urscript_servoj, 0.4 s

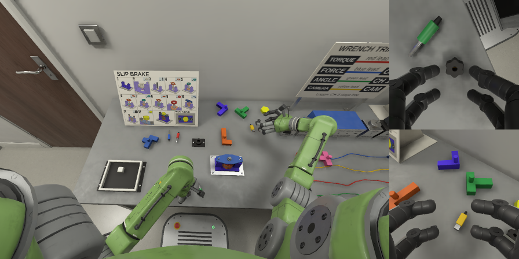R joints 35 -3 52 50 84 -106 47, 588 -315 119, 55 55 -62, 70 -71 0, 39, tips 19 -28 130, 18 27 130, -18 28 130, -18 -27 131. L joints -39 -48 54 99 48 -132 57, 261 51 32, 0 0 -100, -87 50 0, 37, tips 19 27 147, 18 -27 146, -18 -27 147, -18 27 147. Torso joints 731. Base. Head 2 57. Camera 102 2 765, 55 2 -84, 4 -100 0
servoj([0.6065, -0.0598, 0.9115, 0.8731, 1.4629, -1.8475, 0.8213]) # right
rq_move(175) # right
set_thumb([0.019, -0.028, 0.130]) # right
set_index([0.018, 0.027, 0.130]) # right
set_middle([-0.018, 0.028, 0.130]) # right
set_ring([-0.018, -0.027, 0.131]) # right
servoj([-0.6796, -0.8462, 0.9503, 1.7205, 0.8457, -2.3062, 1.0024]) # left
rq_move(179) # left
set_thumb([0.019, 0.027, 0.147]) # left
set_index([0.018, -0.027, 0.146]) # left
set_middle([-0.018, -0.027, 0.147]) # left
set_ring([-0.018, 0.027, 0.147]) # left
set_torso([0.731])
set_base([0.000, 0.000, 0.0000])
set_head([0.0351, 0.9915])

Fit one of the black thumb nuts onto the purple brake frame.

servoj([0.6065, -0.0576, 0.9060, 0.8772, 1.4638, -1.8487, 0.8223]) # right
servoj([-0.6789, -0.8332, 0.9143, 1.7029, 0.8003, -2.2366, 0.9559]) # left
set_middle([-0.018, -0.027, 0.146]) # left
set_ring([-0.018, 0.027, 0.146]) # left
set_base([0.000, 0.000, 0.0002])
